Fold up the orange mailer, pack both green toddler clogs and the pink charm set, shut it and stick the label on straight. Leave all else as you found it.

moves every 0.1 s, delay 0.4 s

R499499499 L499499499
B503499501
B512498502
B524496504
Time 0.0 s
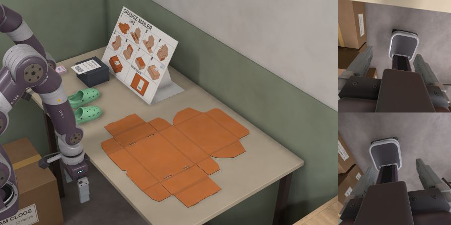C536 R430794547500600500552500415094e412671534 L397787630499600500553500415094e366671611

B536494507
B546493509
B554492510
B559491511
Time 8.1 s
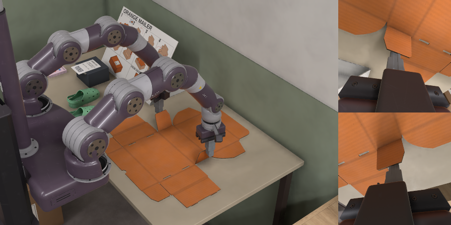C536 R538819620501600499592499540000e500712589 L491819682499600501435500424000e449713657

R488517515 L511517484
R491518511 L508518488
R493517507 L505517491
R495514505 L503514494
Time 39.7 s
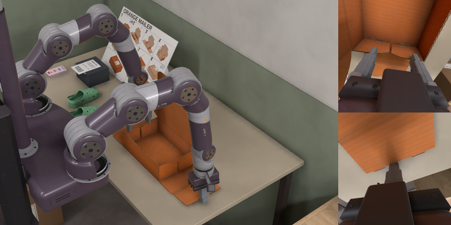C536 R531833574504600499592496539000e511709569 L471817658498600499419498442076e445697646

R492487511516500512500
R491490513516500512500 L499510500501499498500
R489494516514500510500
R488498516510499508500
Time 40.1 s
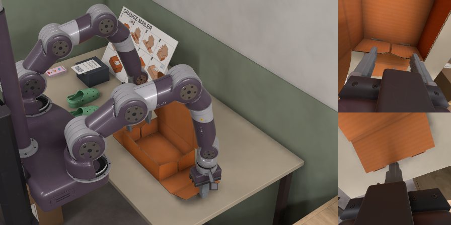C536 R530827575495599510592501539000e511704565 L471817658498600499419498442076e445697646

R491501511
R496501505502500502500
hold
hold
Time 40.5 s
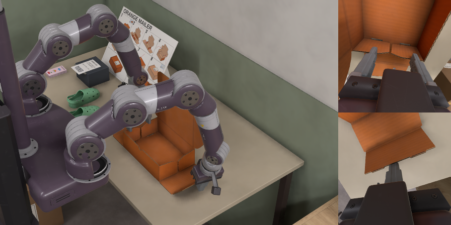C536 R527823580480593530592506540000e512705558 L471817658498600500419498442076e445697646

hold
R493504507501500501500
R488509513503500502500
R488511514502500502500
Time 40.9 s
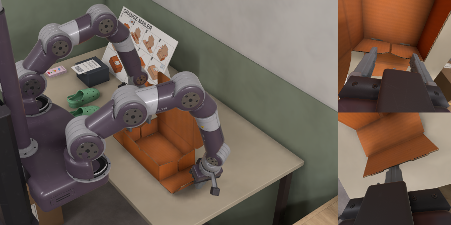C536 R526823582478592533591508540000e513706558 L471817658498600499419498442076e445697646

R490508512
R490500512499500500500
R489492513497500499500
R492481513493500495500
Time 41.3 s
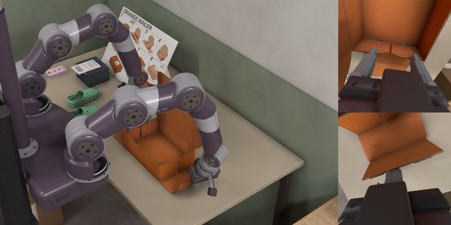C536 R523825585476591535591508540000e513708559 L471817658498600499419498442076e445697646

R489477515489500492500
R485476518486500490500
R483477522484500490500
R480480527485500490500
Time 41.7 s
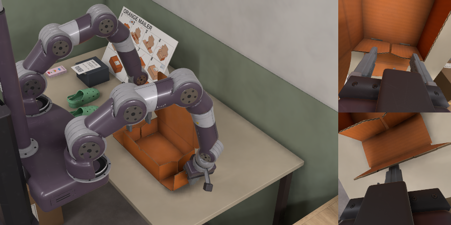C536 R520823589477592532591509540000e511706563 L471817658498600499419498442076e445697646

R478484531487500490500
R476491533491500493500
R475497534494500496500
R476505534
